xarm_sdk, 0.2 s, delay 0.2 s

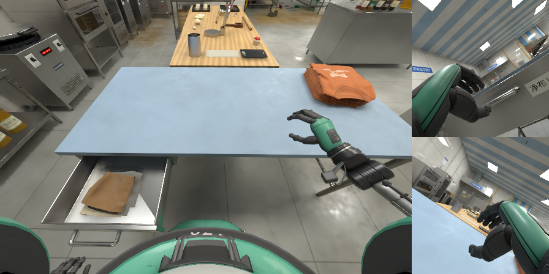R 441 -312 964, 72 32 -62, 59 18 78, 49, tips 15 15 124, 21 79 126, 4 79 126, -12 80 122, -28 82 109. L 52 377 759, 91 -1 -41, -41 -1 -91, 36, tips 15 -21 124, 21 -72 125, 4 -73 125, -13 -73 121, -27 -75 109. Base. Head 0 48. Camera 112 0 1335, 61 0 -79, 0 -100 0
right.set_servo_cartesian([441.2, -312.0, 963.6, 128.3, -3.5, 111.7])
right.set_gripper_position(436)
right.move_thumb(14.5, 14.9, 124.5)
right.move_index(21.2, 78.8, 125.6)
right.move_middle(3.7, 79.4, 125.6)
right.move_ring(-12.5, 79.6, 121.9)
right.move_little(-27.8, 81.7, 109.4)
left.set_servo_cartesian([51.8, 377.5, 758.8, -113.9, -0.7, -90.3])
left.set_gripper_position(321)
left.move_thumb(14.9, -21.2, 124.4)
left.move_index(20.9, -72.3, 125.2)
left.move_middle(4.1, -72.6, 125.3)
left.move_ring(-12.8, -73.4, 121.5)
left.move_little(-27.4, -75.1, 109.2)
base.move(0.0, 0.0, 0.0)
head.move(0.0, 48.0)

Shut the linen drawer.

right.set_servo_cartesian([441.3, -312.0, 963.5, 128.3, -3.5, 111.7])
right.set_gripper_position(435)
right.move_thumb(14.6, 14.6, 124.5)
right.move_index(21.1, 78.4, 125.6)
right.move_middle(3.7, 79.5, 125.6)
right.move_ring(-12.4, 79.0, 121.9)
right.move_little(-27.0, 81.2, 109.3)
left.set_servo_cartesian([51.7, 377.5, 750.3, -114.9, -0.7, -90.3])
left.set_gripper_position(323)
left.move_thumb(15.0, -20.9, 124.4)
left.move_index(20.9, -72.8, 125.5)
left.move_middle(3.8, -72.9, 125.4)
left.move_ring(-12.8, -73.3, 121.5)
left.move_little(-27.4, -74.5, 109.2)
base.move(-0.2, 0.0, 0.0)
